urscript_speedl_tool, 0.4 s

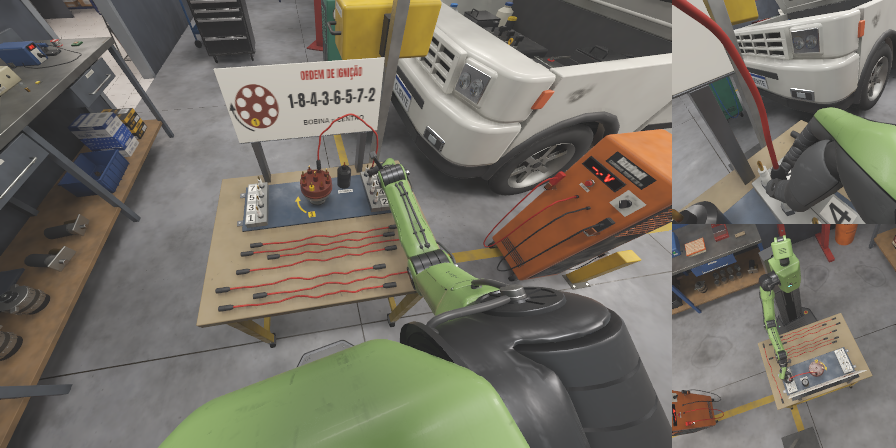R 139 593 645, -48 72 50, 74 4 67, 1, tips 20 36 124, 16 59 124, 7 45 62, -10 43 56. Base. Head -18 56. Camera 698, 0 83 56, 100 0 0

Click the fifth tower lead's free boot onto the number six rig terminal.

speedl(in_tool([0.012, 0.003, -0.012, 0.00, 0.00, 0.00]), a=5)
rq_move(254)
set_thumb([0.000, -0.063, 0.028])
set_index([-0.012, 0.063, 0.028])
set_middle([0.000, 0.000, 0.000])
set_ring([0.000, 0.000, 0.000])
set_base([0.000, 0.000, 0.000])
set_head([0.00, 0.00])
